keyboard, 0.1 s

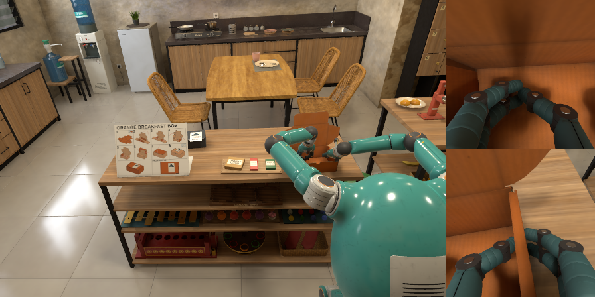R 560 979 1384, 1 70 71, 100 3 -5, 4, tips 0 -9 143, 12 10 145, -12 12 146. L 411 984 1377, 2 94 34, 100 0 -4, 0, tips 0 5 145, 12 -6 146, -12 -3 145. Base. Camera 1813, -3 54 84, 100 6 0

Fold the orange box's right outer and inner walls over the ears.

R> f2 x3 thumb 0 -3 1 index 0 2 0 middle 0 2 1
